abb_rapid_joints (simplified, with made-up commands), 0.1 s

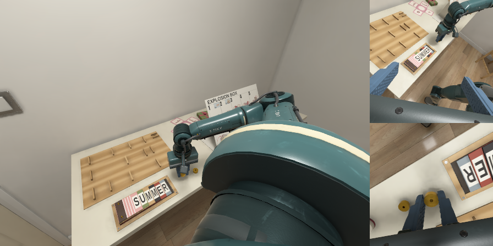R joints 40 83 -66 123 -110 72 -102, 315 -356 54, 0 0 -100, 58 81 0, 24. L joints 48 35 -25 130 -85 87 0, 345 49 337, 4 -79 -61, -98 -15 14, 110. Torso joints 449. Base. Camera 83 -70 570, 50 -65 -57, -79 -61 0
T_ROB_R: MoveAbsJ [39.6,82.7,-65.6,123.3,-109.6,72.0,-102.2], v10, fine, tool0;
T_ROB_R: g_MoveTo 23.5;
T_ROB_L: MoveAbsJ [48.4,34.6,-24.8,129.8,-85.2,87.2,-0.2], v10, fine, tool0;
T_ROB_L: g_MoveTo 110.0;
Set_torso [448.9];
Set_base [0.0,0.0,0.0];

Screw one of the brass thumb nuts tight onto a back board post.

T_ROB_R: MoveAbsJ [43.8,73.5,-65.4,122.5,-111.1,79.6,-111.0], v400, fine, tool0;
T_ROB_R: g_MoveTo 13.7;
Set_base [0.2,-0.2,0.0];
